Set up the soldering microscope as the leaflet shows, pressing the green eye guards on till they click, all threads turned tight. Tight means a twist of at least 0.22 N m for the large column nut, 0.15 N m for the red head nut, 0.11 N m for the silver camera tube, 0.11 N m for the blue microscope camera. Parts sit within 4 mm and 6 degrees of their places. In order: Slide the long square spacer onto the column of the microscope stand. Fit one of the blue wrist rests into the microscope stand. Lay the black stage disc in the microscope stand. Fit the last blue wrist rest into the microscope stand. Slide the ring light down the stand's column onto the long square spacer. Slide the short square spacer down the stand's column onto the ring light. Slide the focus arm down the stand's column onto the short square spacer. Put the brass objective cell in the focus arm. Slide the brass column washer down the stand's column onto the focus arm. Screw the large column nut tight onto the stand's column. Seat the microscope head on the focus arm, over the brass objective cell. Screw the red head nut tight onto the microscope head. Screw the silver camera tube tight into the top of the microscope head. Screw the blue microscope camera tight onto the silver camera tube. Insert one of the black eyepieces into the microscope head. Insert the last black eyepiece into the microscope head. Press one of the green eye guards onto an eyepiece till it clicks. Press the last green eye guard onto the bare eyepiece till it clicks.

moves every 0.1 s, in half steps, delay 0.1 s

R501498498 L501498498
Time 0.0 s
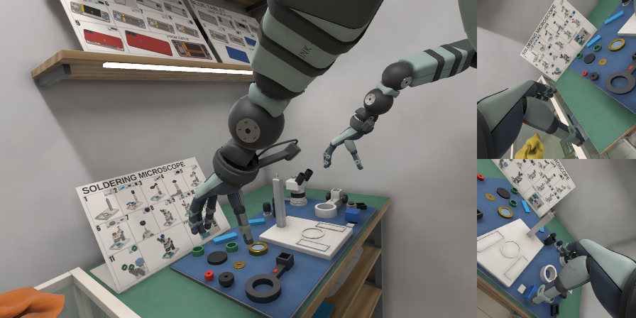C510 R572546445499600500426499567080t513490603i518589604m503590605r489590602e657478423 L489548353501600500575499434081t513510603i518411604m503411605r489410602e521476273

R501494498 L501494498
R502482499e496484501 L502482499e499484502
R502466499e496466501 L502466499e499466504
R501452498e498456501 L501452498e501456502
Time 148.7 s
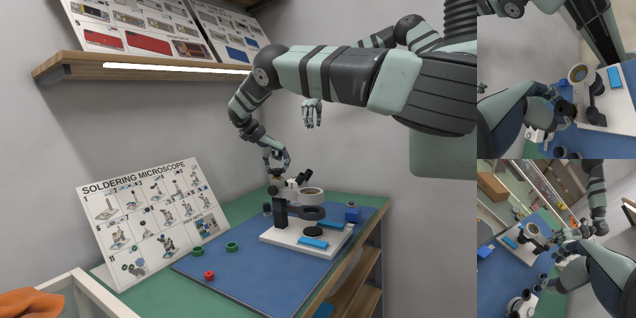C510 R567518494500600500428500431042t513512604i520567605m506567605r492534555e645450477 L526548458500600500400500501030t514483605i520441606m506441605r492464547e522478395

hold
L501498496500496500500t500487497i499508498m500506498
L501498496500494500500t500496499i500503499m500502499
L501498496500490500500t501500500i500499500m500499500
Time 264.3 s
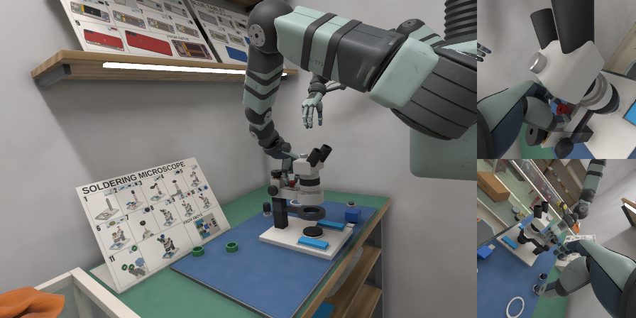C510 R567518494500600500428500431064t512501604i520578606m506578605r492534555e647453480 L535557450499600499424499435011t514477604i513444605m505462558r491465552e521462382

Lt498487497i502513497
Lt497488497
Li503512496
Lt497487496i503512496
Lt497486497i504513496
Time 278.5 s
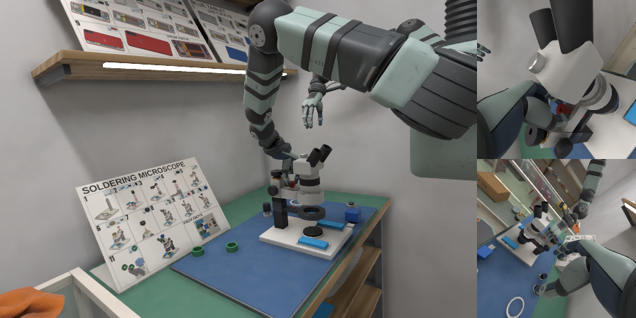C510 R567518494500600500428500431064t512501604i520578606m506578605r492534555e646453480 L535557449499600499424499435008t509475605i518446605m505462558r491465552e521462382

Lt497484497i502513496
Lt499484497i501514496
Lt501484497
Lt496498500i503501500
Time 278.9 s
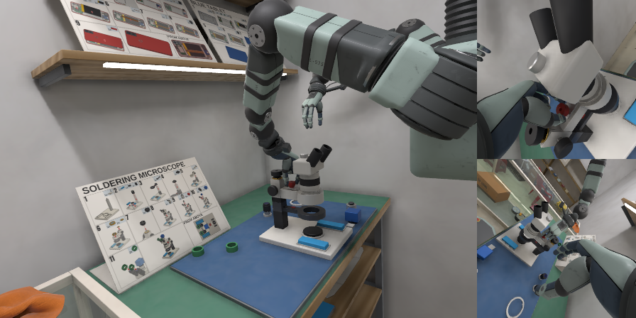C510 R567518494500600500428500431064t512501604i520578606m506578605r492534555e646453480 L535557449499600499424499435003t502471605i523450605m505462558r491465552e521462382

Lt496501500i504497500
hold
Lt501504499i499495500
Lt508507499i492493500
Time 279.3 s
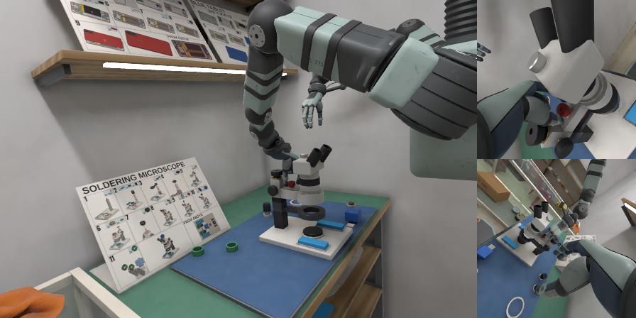C510 R567518494500600500428500431064t512501604i520578606m506578605r492534555e646453480 L535557450499600500424499435007t500474604i525445605m505462558r491465552e521462382

Lt513507500i487494500
Lt513505500i489496500
Lt508498500i493502500
Lt504491498i499509499
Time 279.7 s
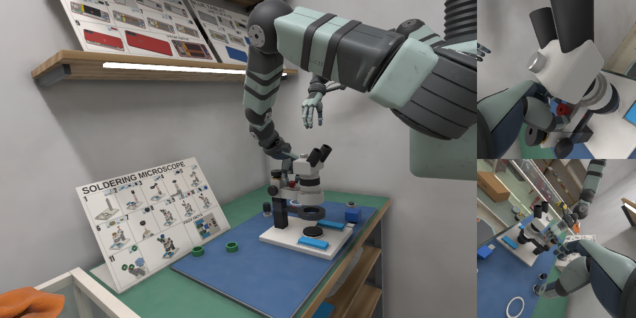C510 R567518494500600500428500431064t512501604i520578606m506578605r492534555e647453480 L535557450499600500424499435015t513479604i513441605m505462558r491465552e521462382

Lt501486497i501514497
Lt498487497i502513497
hold
Lt497488497
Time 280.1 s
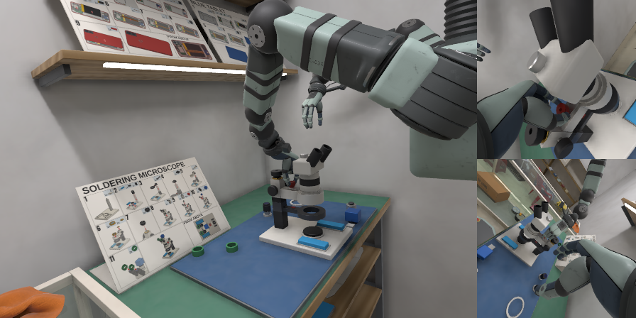C510 R567518494500600500428500431064t512501604i520578606m506578605r492534555e647453480 L535557450499600499424499435009t513475604i513445605m505462558r491465552e521462382

Lt497487497i503512497
Lt497487497i504512497
Lt497486497i504513496
Lt498485497i503513496
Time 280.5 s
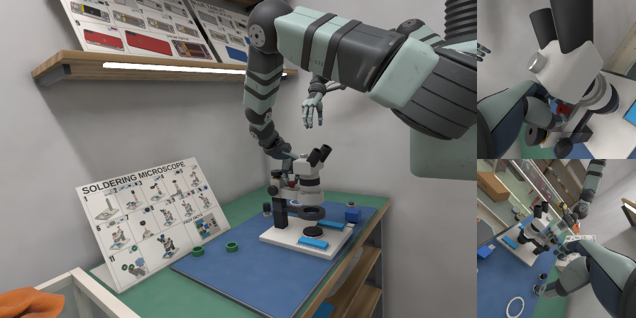C510 R567518494500600500428500431064t512501604i520578606m506578605r492534555e647453480 L535557450499600499424499435007t507474605i518447605m505462558r491465552e521462382

Lt499484497i502513496
Li501513496
Lt496496500i503502500
Lt496499500i504499500
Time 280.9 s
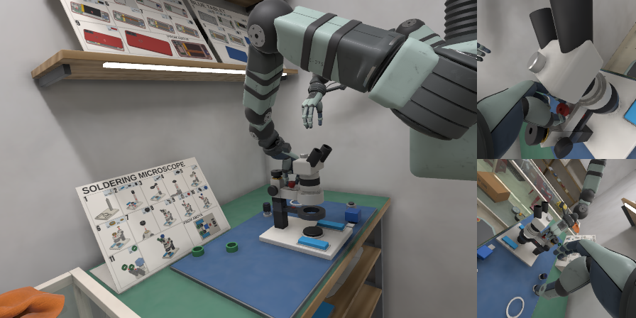C510 R567518494500600500428500431064t512501604i520578606m506578605r492534555e646453480 L535557450499600500424499435003t502472605i524450605m505462558r491465552e521462382

Lt495501500i504497500
Lt499503499i501496500
Lt505506499i495494500
Lt512507500i489493500
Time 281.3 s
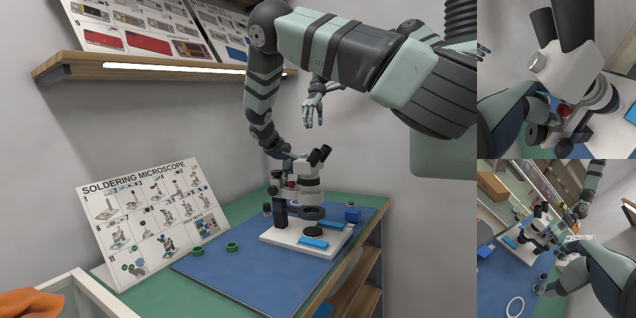C510 R567518494500600500428500431064t512501604i520578606m506578605r492534555e647453480 L535557450499600500424499435008t500474604i525445605m505462558r491465552e521462382

Lt514506500i487495500
Lt510501500i491500500
Lt505494499i496507499
Lt502487498i501513498
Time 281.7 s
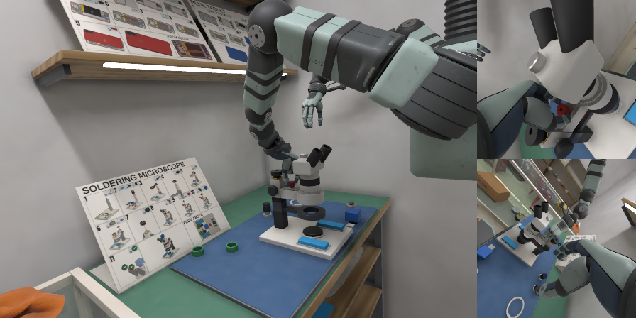C510 R567518494500600500428500431064t512501604i520578606m506578605r492534555e647453480 L535557450499600499424499435011t513476604i512444605m505462558r491465552e521462382

Lt501486497i502513497
Lt498488497
Li502511497
Lt497488497i503512497
Lt497487496i504512496
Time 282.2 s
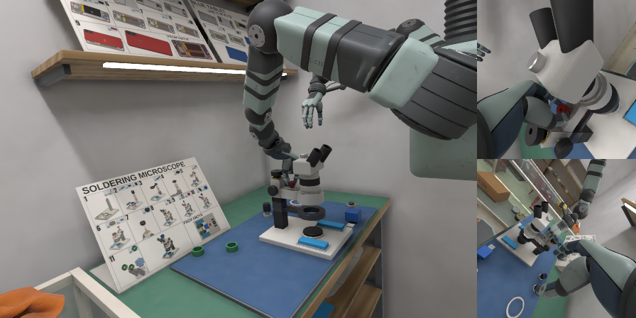C510 R567518494500600500428500431064t512501604i520578606m506578605r492534555e647453480 L535557450499600499424499435009t512475605i514445605m505462558r491465552e521462382

Lt497486496i504512496
Lt497485497i503513496
Lt499484497i502513496
hold
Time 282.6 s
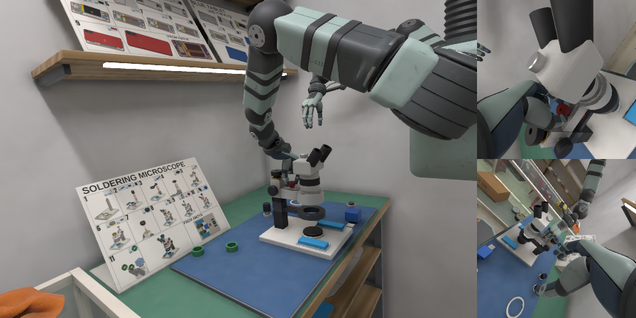C510 R567518494500600500428500431064t512501604i520578606m506578605r492534555e647453480 L535557450499600499424499435007t506474604i519447605m505462558r491465552e521462382

Lt502484497i499512496
Lt496498500i504500500
Lt495500500i506498500
Lt497502499i504497500
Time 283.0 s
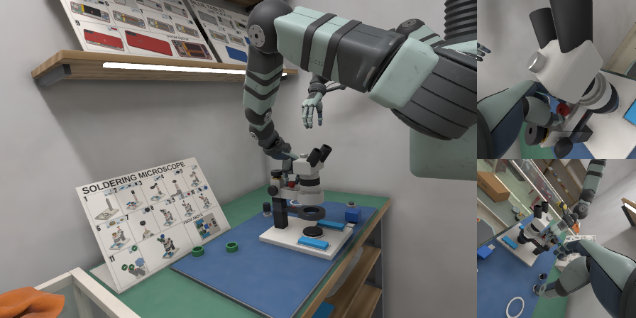C510 R567518494500600500428500431064t512501604i520578606m506578605r492534555e647453480 L535557450499600500424499435004t500472605i525449605m505462558r491465552e521462382

Lt502505499i498494500
Lt509507500i490493500
L499500496t514506500i487494500
Lt512503500i489498500
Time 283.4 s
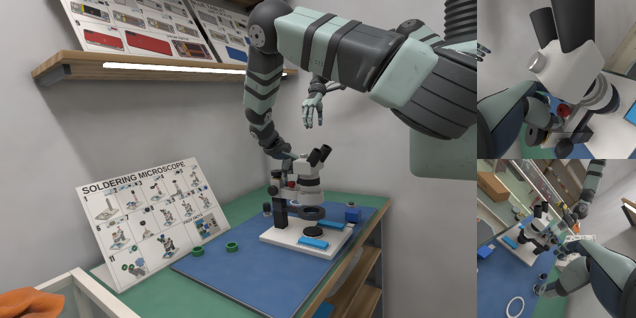C510 R567518494500600500428500431064t512501604i520578606m506578605r492534555e647453480 L535557450499600500424499435013t504477604i520442605m505462558r491465552e521462382

Lt507497499i495504500
Lt503490498i500511498
Lt501486497i502514497
Lt498488497i502512497
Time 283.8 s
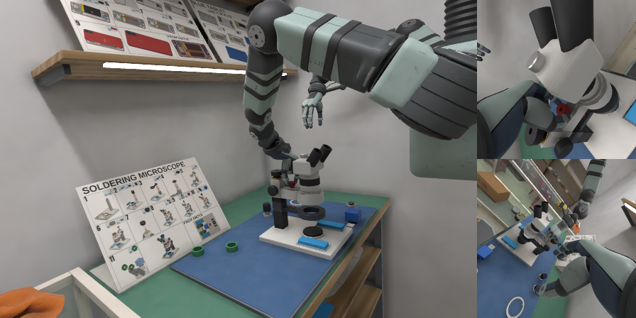C510 R567518494500600500428500431064t512501604i520578606m506578605r492534555e647453480 L535557450499600499424499435009t514475604i513445605m505462558r491465552e521462382

hold
Lt498488497
Lt498487497i503512497
Lt497487497
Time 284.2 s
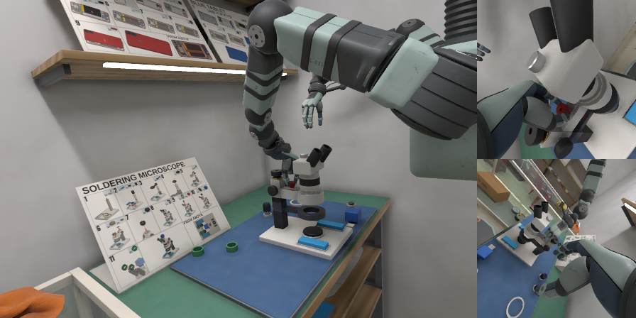C510 R567518494500600500428500431064t512501604i520578606m506578605r492534555e647453480 L535557450499600499424499435009t511475604i514445605m505462558r491465552e521462382

Lt497486497i503513496
Lt498485497i503513496
Lt499485497i502513496
Lt501485497i501513496
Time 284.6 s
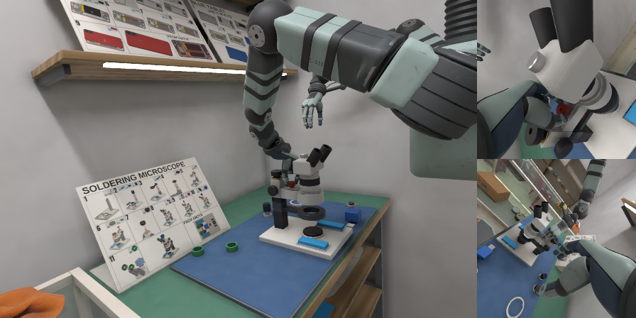C510 R567518494500600500428500431064t512501604i520578606m506578605r492534555e646453480 L535557450499600499424499435007t506474604i520447605m505462558r491465552e521462382

Lt497498500i503501500
Lt496501500i504498500
Lt496502500i503497500
Lt500503500i500496500
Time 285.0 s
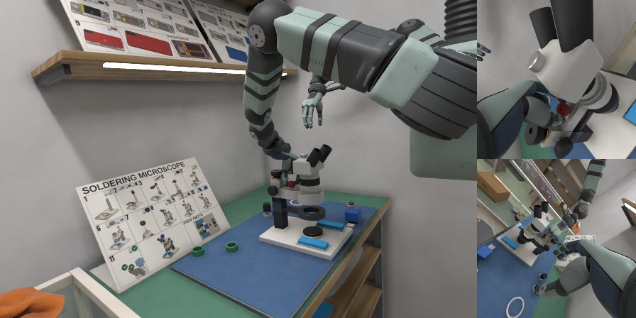C510 R567518494500600500428500431064t512501604i520578606m506578605r492534555e646453480 L535557450499600500424499435007t500474604i525446605m505462558r491465552e521462382

Lt506505500i494495500
Lt512505500i489495500
Lt512504500i489496500
Lt508499499i493501500
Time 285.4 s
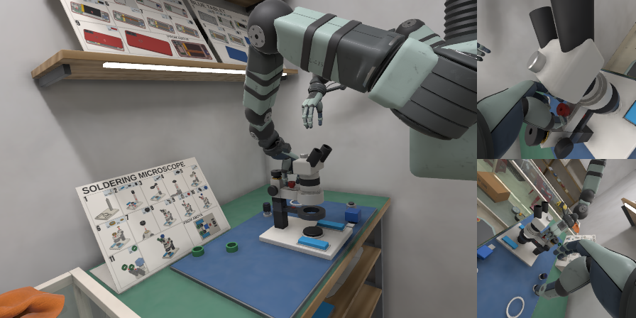C510 R567518494500600500428500431064t512501604i520578606m506578605r492534555e647453480 L535557450499600500424499435014t509478605i517441605m505462558r491465552e521462382

Lt504492498i498508499
Lt501487497i501514497
Lt498487497i502513497
hold
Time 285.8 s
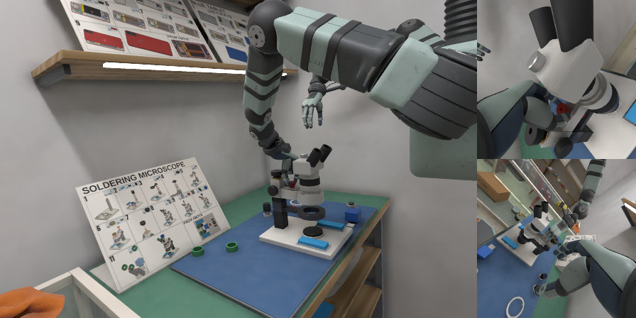C510 R567518494500600500428500431064t512501604i520578606m506578605r492534555e647453480 L535557450499600499424499435009t513475604i513445605m505462558r491465552e521462382

hold
Lt498489497
Lt498488497i502512497
Li503512497
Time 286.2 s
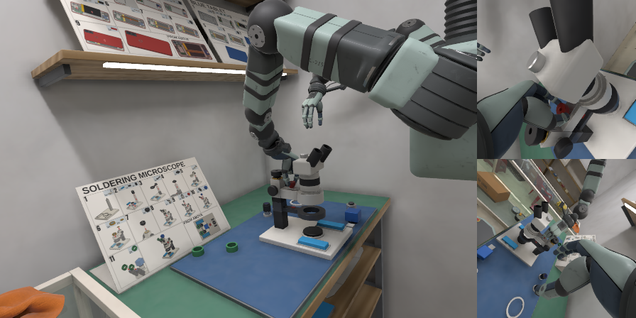C510 R567518494500600500428500431064t512501604i520578606m506578605r492534555e647453480 L535557450499600499424499435009t512475604i513445605m505462558r491465552e521462382

hold
hold
Lt499487497
Lt499499500i501500500
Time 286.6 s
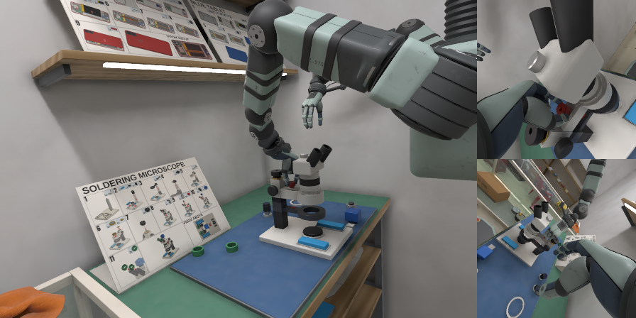C510 R567518494500600500428500431064t512501604i520578606m506578605r492534555e646453480 L535557450499600500424499435009t510475604i515446605m505462558r491465552e521462382

Lt498502500i501497500
Lt498504500i502495500
Lt499503499i501496499
Lt502502500i499498500
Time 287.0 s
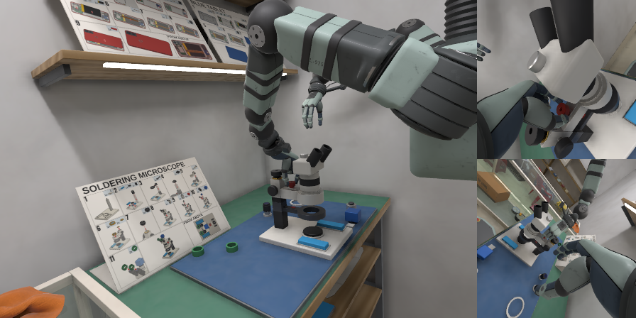C510 R567518494500600500428500431064t512501604i520578606m506578605r492534555e646453480 L535557450499600500424499435014t508478604i517441605m505462558r491465552e521462382

Lt505501500i496499500
Lt505501500i495499500
Lt504499500i497501500
Lt502494499i499506499
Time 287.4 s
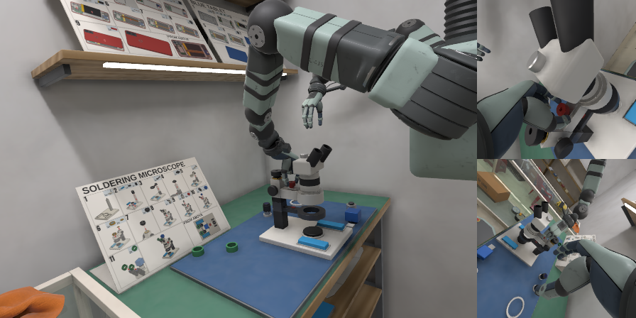C510 R567518494500600500428500431064t512501604i520578606m506578605r492534555e647453480 L535557450499600500424499435016t513479604i513440605m505462558r491465552e521462382

Lt501488498i501512498
Lt500486497i502514497
Lt498488497i502512497
Li502512497
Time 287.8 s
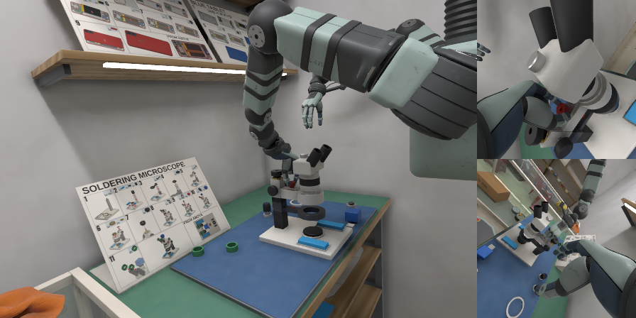C510 R567518494500600500428500431064t512501604i520578606m506578605r492534555e647453480 L535557450499600499424499435010t512476604i513445605m505462558r491465552e521462382

Lt498488497
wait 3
Lt499488497
Li502512497
hold
Lt500500499i500499500
Lt500503500i500496500
Lt500504500i500496500
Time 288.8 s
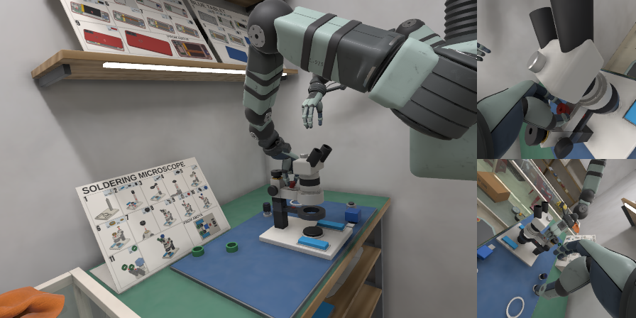C510 R567518494500600500428500431064t512501604i520578606m506578605r492534555e646453480 L535557450499600500424499435011t512477604i513444605m505462558r491465552e521462382

hold
Lt502501500i499498500
hold
Lt502500500
Lt501496499i500504499
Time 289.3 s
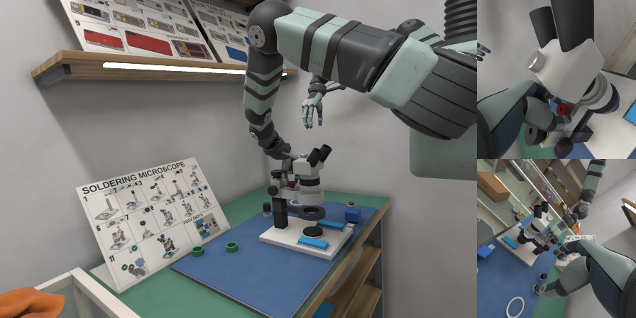C510 R567518494500600500428500431064t512501604i520578606m506578605r492534555e647453480 L535557450499600500424499435016t514479604i512440605m505462558r491465552e521462382

Lt501490498i501510498
Lt500486497i501514497
Lt498487497i502513497
Lt497488497
hold
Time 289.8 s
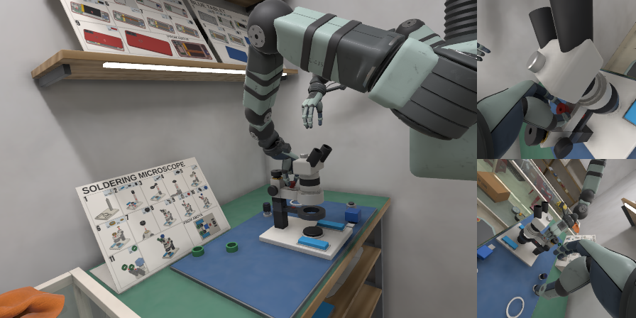C510 R567518494500600500428500431064t512501604i520578606m506578605r492534555e647453480 L535557450499600499424499435010t513476604i513445605m505462558r491465552e521462382

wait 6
Lt501488497i501511497
Lt501494499i500505499
Lt501501500i499498500
Lt500504500i499495500
hold
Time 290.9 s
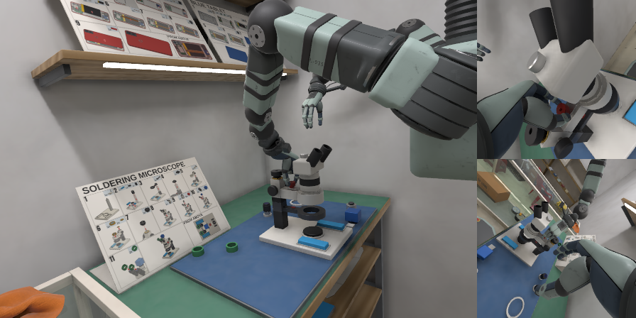C510 R567518494500600500428500431064t512501604i520578606m506578605r492534555e646453480 L535557450499600500424499435013t513478605i512442605m505462558r491465552e521462382

hold
Li500499500
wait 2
Li501501500m500501503r500501502
Lt499501500r500501504
Lt499499500i500500501m500501504
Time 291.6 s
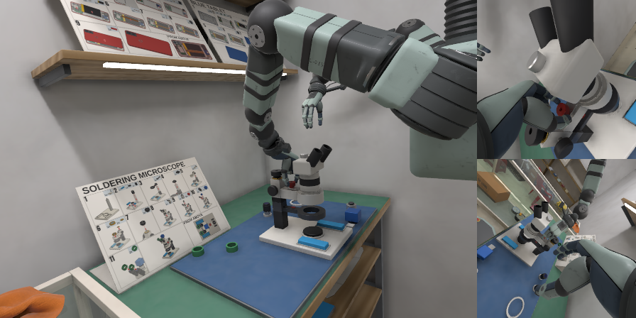C510 R567518494500600500428500431064t512501604i520578606m506578605r492534555e647453480 L535557450499600500424499435016t513480604i513440605m505463560r491466554e521462382

Lt500496500i500503500
Lt500495500i500505500
Lt500496500i500506500
Lt500501500i500505500
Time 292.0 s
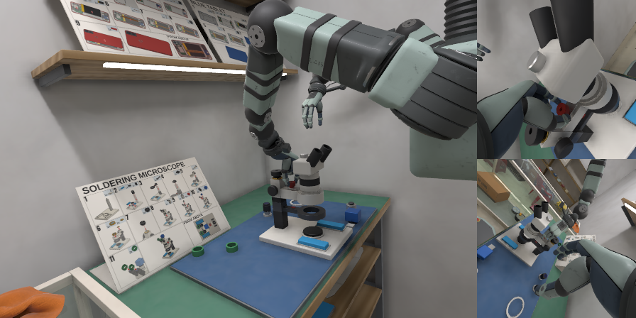C510 R567518494500600500428500431064t512501604i520578606m506578605r492534555e647453480 L535557450499600499424499435011t513477605i513443606m506464562r491466556e521462382

Lt500498499i500503499
Lt501493498i501506498m500500499r500500498
Lt501488497i501510497m500500497
Lt501488497r500500497
Li501510497m500500497
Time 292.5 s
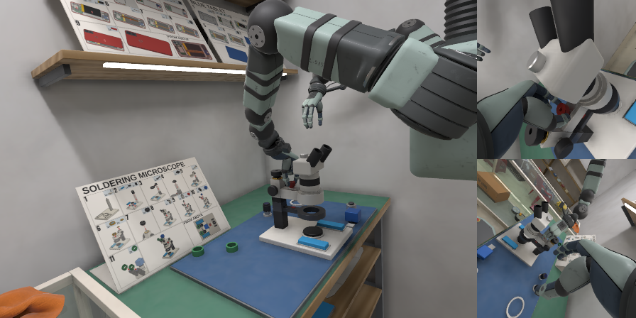C510 R567518494500600500428500431064t512501604i520578606m506578605r492534555e647453480 L535557450499600499424499435009t513476604i513445605m506464560r491466554e521462382

Lm500500497r500500498
Li502511497r500500498
Lm500500497r500500498
hold
Lm500500497r500500498
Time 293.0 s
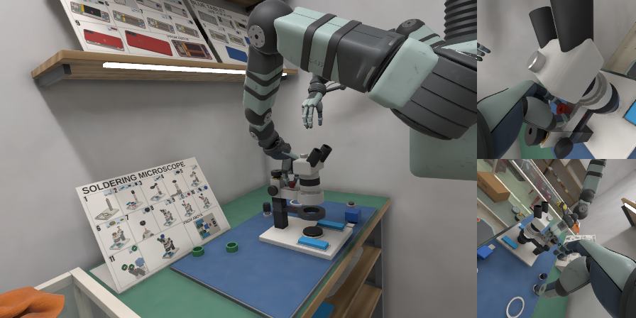C510 R567518494500600500428500431064t512501604i520578606m506578605r492534555e647453480 L535557450499600499424499435009t512476604i513445605m506464555r492466551e521462382

hold
hold
Lm500499499r500499498
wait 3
Li501510497r500499499
hold
hold
Lt501492498i501508498m500500501r500501501
Lt500503500i500497500m500500502r500501502
Lt500505500i500495500
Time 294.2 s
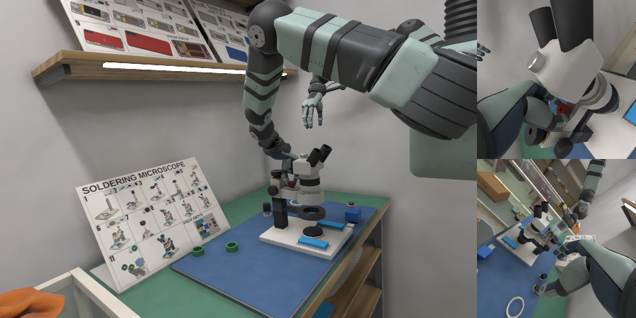C510 R567518494500600500428500431064t512501604i520578606m506578605r492534555e647453480 L535557450499600499424499435010t512476604i513445605m506463553r491465547e521462382

Lm500500502r500500502
Lt501502500i499498500m500500502r500500502
hold
Lt502499500i500501500m500500502r500500502
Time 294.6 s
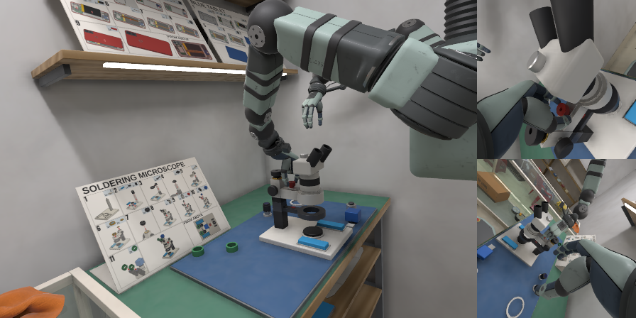C510 R567518494500600500428500431064t512501604i520578606m506578605r492534555e647453480 L535557450499600500424499435016t514480604i512441605m506463557r491465551e521462382

Lt501495499i501505499
Lt501489498i502511498
Lt500485497i502515497
Lt497487497i502514497m500500501
Lt497487497
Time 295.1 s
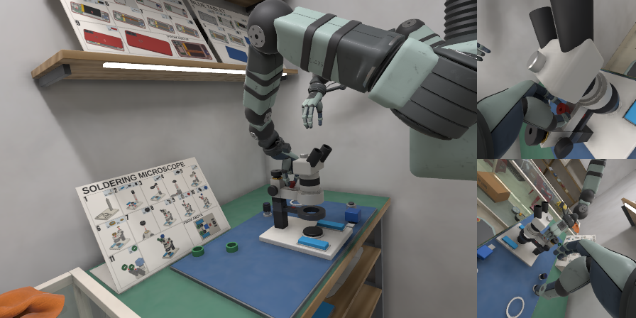C510 R567518494500600500428500431064t512501604i520578606m506578605r492534555e647453480 L535557450499600500424499435009t512476604i513445605m506463558r491465551e521462382

hold
Lt498486497i504514496r500501501
Lt497485497
Lt497484496i504514495
Lt499483496i502515495
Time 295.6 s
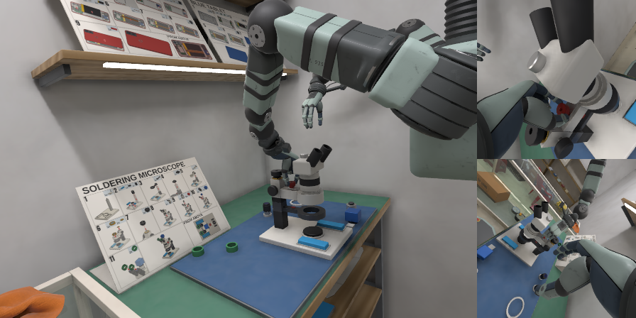C510 R567518494500600500428500431064t512501604i520578606m506578605r492534555e646453480 L535557450499600499424499435008t508475605i517446605m506463558r491466552e521462382

Lt500483497i501515496
Lt502484497
Lt496497500i502502500
Lt495500500i504498500
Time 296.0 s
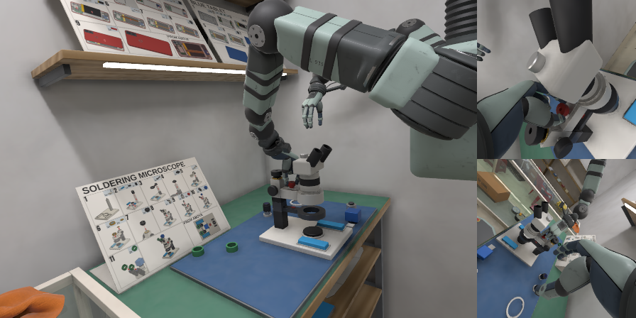C510 R567518494500600500428500431064t512501604i520578606m506578605r492534555e646453480 L535557449499600499424499435002t502471604i524450605m506463558r491466552e521462382

Lt495502500i504497500
Lt499503500i501496500
Lt506506500i494493500
Lt512507500i488493500
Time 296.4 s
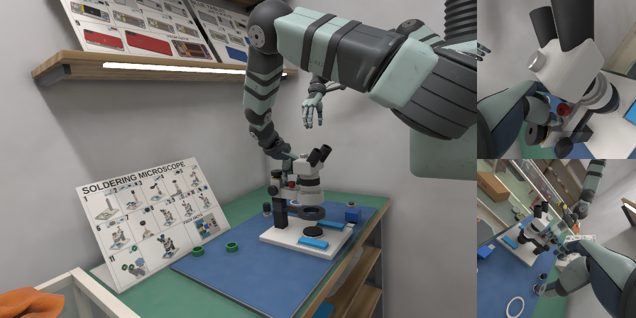C510 R567518494500600500428500431064t512501604i520578606m506578605r492534555e646453480 L535557450499600499424499435007t498474605i527446605m506463558r491466552e521462382

Lt514506500i487495500
Lt510501499i491500500
Lt505493498i497508499
Lt502486497i501514497
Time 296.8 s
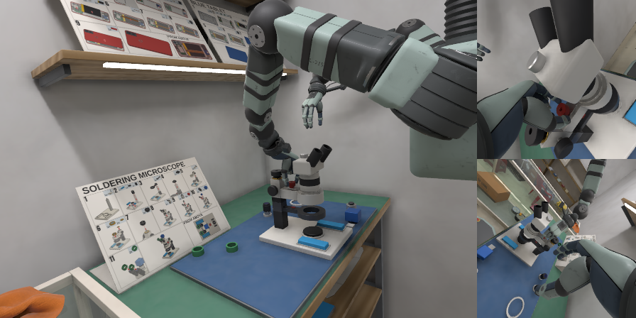C510 R567518494500600500428500431064t512501604i520578606m506578605r492534555e647453480 L535557450499600500424499435012t513477604i513443605m506463558r491466552e521462382

Lt501485496i502515496
Lt497487497
Li503514496
Lt497487497
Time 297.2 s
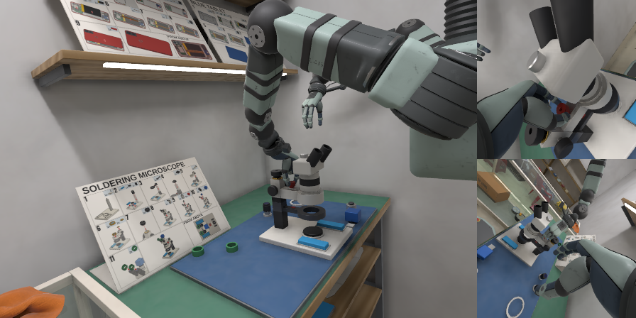C510 R567518494500600500428500431064t512501604i520578606m506578605r492534555e647453480 L535557450499600499424499435009t512475604i513445605m506463558r491466552e521462382

Lt498486496i504514495
Lt498485496i503515495
Lt499484497i503515496
Lt501484497
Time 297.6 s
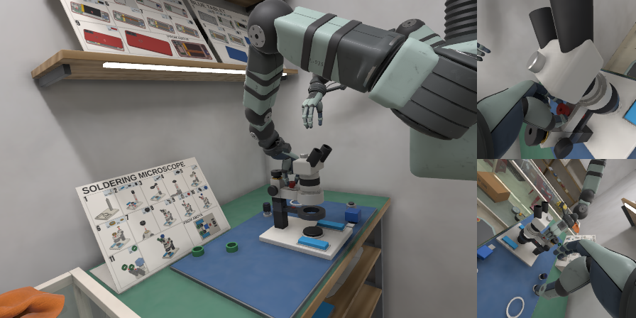C510 R567518494500600500428500431064t512501604i520578606m506578605r492534555e646453480 L535557450499600499424499435007t506474604i518446605m506463558r491466552e521462382

Lt502484498i500515496
hold
Lt496499500i504500500
Lt495502500i505498500
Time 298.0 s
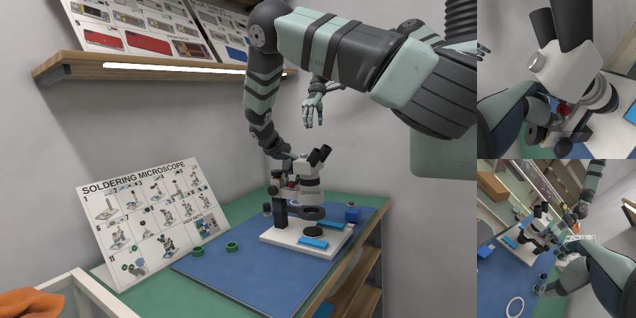C510 R567518494500600500428500431064t512501604i520578606m506578605r492534555e646453480 L535557450499600500424499435002t501471604i524450605m506463558r491466552e521462382

Lt497503500i503496500
Lt503506500i498494500
Lt510508500i491493500
Lt514507500i486494500
